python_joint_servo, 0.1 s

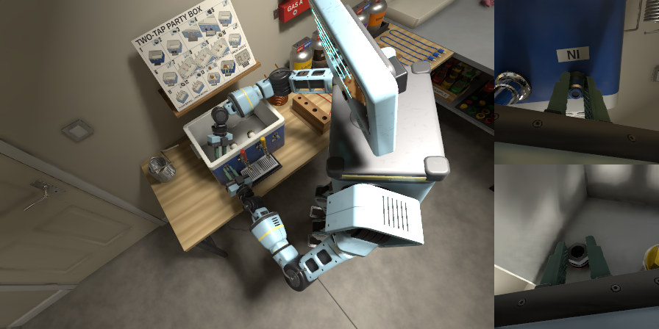R joints 85 20 -79 62 108 -61 -113, 581 -17 160, 0 67 -74, -58 -60 -54, 26. L joints 37 29 -50 100 -8 -7 25, 532 32 156, 73 -69 -3, 66 68 33, 20. Torso joints 495. Base. Camera 199 438 1079, 24 -42 -87, -96 -21 -16
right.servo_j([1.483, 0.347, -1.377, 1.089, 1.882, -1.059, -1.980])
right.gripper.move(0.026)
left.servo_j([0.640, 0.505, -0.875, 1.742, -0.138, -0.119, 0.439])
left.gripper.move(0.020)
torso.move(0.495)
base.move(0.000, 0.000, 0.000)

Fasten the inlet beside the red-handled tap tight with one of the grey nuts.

right.servo_j([1.483, 0.349, -1.379, 1.094, 1.878, -1.053, -1.973])
right.gripper.move(0.000)
left.servo_j([0.668, 0.525, -0.918, 1.748, -0.350, -0.129, 0.228])
left.gripper.move(0.000)
